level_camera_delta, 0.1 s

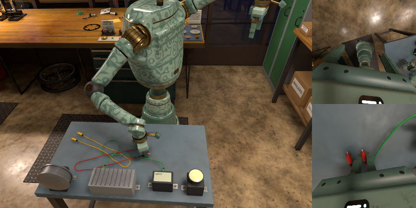R -86 924 694, 14 99 1, 22 -2 -98, 15. L 474 460 1073, 0 100 0, -56 0 -83, 110. Base. Camera 937, -2 65 76, 100 4 0

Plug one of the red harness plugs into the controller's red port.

R500501499499500500485 L500500500 B500500500
